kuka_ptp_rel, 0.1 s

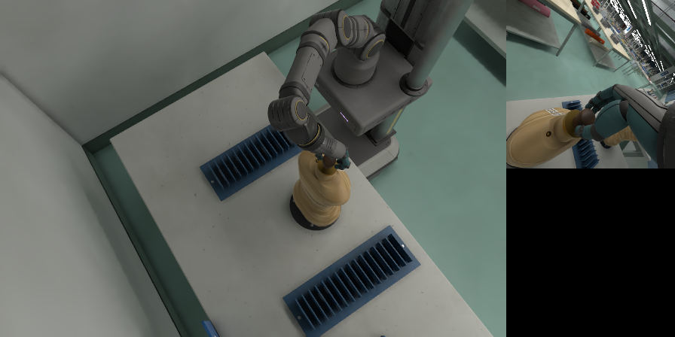R joints -4 38 47 49 10 98 -81, 408 287 401, -1 0 -100, -59 81 0, 32, tips 12 17 105, 18 61 105, 3 61 106. Torso joints 484. Base. Camera 714 523 1302, -15 -33 -93, -84 54 -6

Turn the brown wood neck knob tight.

PTP_REL {A1 0.71, A2 -0.79, A3 0.05, A4 1.42, A5 0.40, A6 -1.07, A7 0.44}
GRIP(12.4)
